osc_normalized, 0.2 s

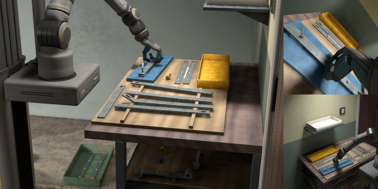R 369 314 39, -9 3 -100, 99 -7 -9, 8, tips 14 22 92, 15 54 92, 5 30 60. Base. Camera 714 -1591 622, -19 92 -35, 98 20 0

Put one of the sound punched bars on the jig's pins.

[0.005, -0.001, -0.005, 0.000, 0.000, 0.000, 1.00, 0.000, 0.000, 0.000, 0.000, 0.000, 0.000, 0.000, 0.000, 0.000, 0.000, 0.000, 0.000]
